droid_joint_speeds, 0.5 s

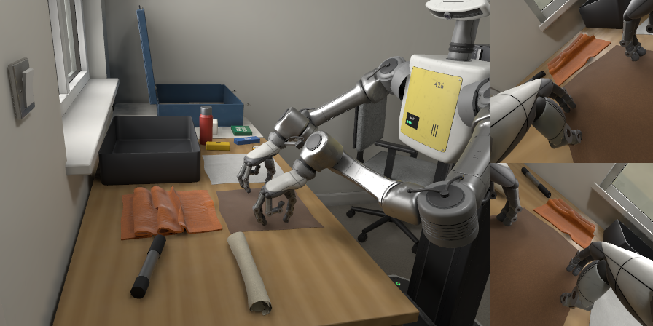R joints 42 36 -55 118 22 -92 70, 609 -106 23, -1 0 -100, 100 2 -1, 45, tips 14 21 134, 26 81 135, 7 82 136, -11 43 71. L joints 51 42 -67 118 27 -84 79, 614 93 20, -1 0 -100, -100 7 1, 45, tips 14 -20 134, 25 -82 135, 7 -82 136, -11 -44 71. Torso joints 643. Base. Camera 953 1004 551, -24 -90 -36, -97 24 5

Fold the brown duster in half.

[0.01, 0.01, -0.02, 0.00, 0.00, 0.02, 0.02, 0.57, 0.000, 0.000, 0.000, 0.000, 0.000, 0.000, 0.000, 0.000, 0.000, 0.000, 0.000, 0.000, 0.00, 0.00, 0.00, 0.00, 0.00, 0.00, 0.00, 0.57, 0.000, 0.000, 0.000, 0.000, 0.000, 0.000, 0.000, 0.000, 0.000, 0.000, 0.000, 0.000, -0.001, 0.000, 0.000, 0.000]
